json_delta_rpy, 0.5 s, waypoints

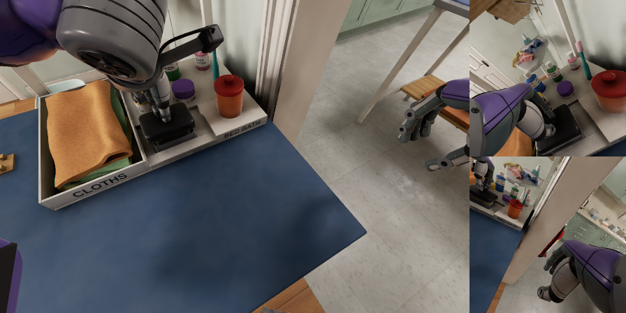R 405 -228 122, 0 0 -100, 94 35 0, 34, tips 15 22 124, 21 71 126, 4 71 125, -12 72 122. L 460 181 87, 3 0 -100, -77 -63 -2, 9, tips 15 -33 124, 24 -56 126, 7 -57 125, -10 -43 56. Base. Head 8 56. Camera 197 10 356, 55 8 -83, 14 -99 0

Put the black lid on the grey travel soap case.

{"right": {"position": {"x": 0.1, "y": 0.2, "z": 1.0}, "thumb": {"thumb_x": 0.0, "thumb_y": -0.7, "thumb_z": 0.1}, "index": {"index_x": 0.0, "index_y": -0.1, "index_z": 0.0}, "middle": {"middle_x": 0.0, "middle_y": 0.2, "middle_z": 0.2}, "ring": {"ring_x": -0.2, "ring_y": -0.4, "ring_z": 0.2}}, "left": {"position": {"x": 0.2, "y": -0.1, "z": -10.3}, "rotation": {"roll": 0.1, "pitch": -0.2, "yaw": 0.2}, "grip": 0.00, "thumb": {"thumb_x": 2.1, "thumb_y": -18.0, "thumb_z": -6.0}, "index": {"index_x": -2.3, "index_y": 10.7, "index_z": -4.0}, "middle": {"middle_x": -0.5, "middle_y": 7.9, "middle_z": -4.0}, "ring": {"ring_x": 0.0, "ring_y": 0.4, "ring_z": 0.3}}, "head": {"pan": 0.0, "tilt": -0.1}}
